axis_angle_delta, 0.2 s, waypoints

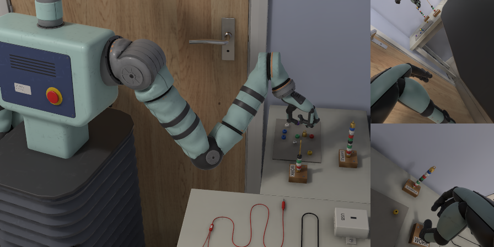R 304 -589 126, 0 0 -100, -6 -100 0, 11, tips 14 23 91, 15 57 92, 5 37 62. L 250 60 81, 0 0 -100, -42 91 0, 81, tips 13 10 103, 18 -89 104, 3 -90 105. Base. Camera -1061 -901 1102, 74 36 -57, 42 -91 -4

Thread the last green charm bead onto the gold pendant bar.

right position: 3.3 1.2 -1.5; rotation: 0.01 -0.03 -1.00 8.6; thumb: 0.0 -0.1 0.0; index: 0.0 0.0 0.0; middle: 0.0 0.0 0.0
left position: 0.0 0.0 0.0; rotation: -0.67 -0.74 -0.02 0.1; thumb: 0.0 0.0 0.0
base: 0.0 0.0 0.0
